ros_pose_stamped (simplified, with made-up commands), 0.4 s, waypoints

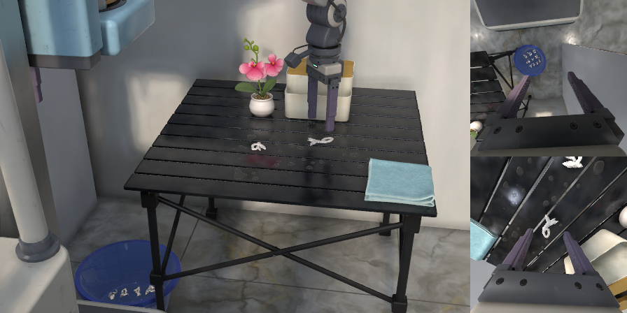R 704 -519 494, 0 0 -100, 82 57 0, 64. L 496 79 599, 0 0 -100, 0 100 0, 80. Camera -544 -572 1063, 87 17 -47, 19 -98 -1
right_pose: {position: {x: 0.7037, y: -0.5192, z: 0.4944}, orientation: {x: 0.462, y: 0.887, z: -0.001, w: 0.000}}
right_gripper: {position: 0.0640}
left_pose: {position: {x: 0.4962, y: 0.0794, z: 0.5994}, orientation: {x: 0.000, y: -1.000, z: 0.000, w: 0.000}}
left_gripper: {position: 0.0800}

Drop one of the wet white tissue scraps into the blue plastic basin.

right_pose: {position: {x: 0.6996, y: -0.5197, z: 0.4504}, orientation: {x: 0.462, y: 0.887, z: -0.001, w: 0.000}}
left_pose: {position: {x: 0.4965, y: 0.0793, z: 0.5987}, orientation: {x: 0.000, y: -1.000, z: 0.000, w: 0.000}}
